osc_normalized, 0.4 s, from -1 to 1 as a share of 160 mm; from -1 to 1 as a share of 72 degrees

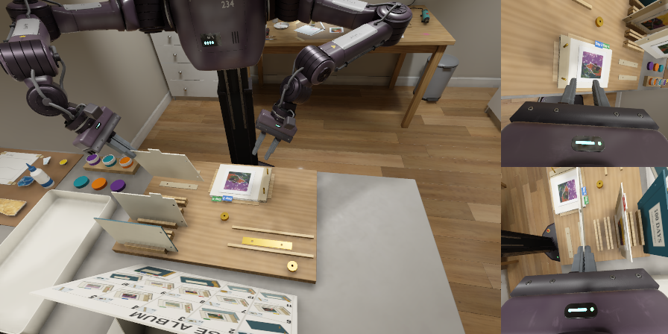R 490 -249 219, -5 47 -88, 94 -26 -19, 1. L 433 100 126, 25 -49 -83, -17 -87 46, 30. Base. Camera 984 96 663, -68 -4 -73, 2 100 -8

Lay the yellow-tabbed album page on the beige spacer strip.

[-0.199, 0.451, 0.003, 0.220, 0.337, -0.152, 0.99, -0.253, -0.038, 0.268, -0.383, 0.082, 0.003, 0.46, 0.000, 0.000, 0.000]
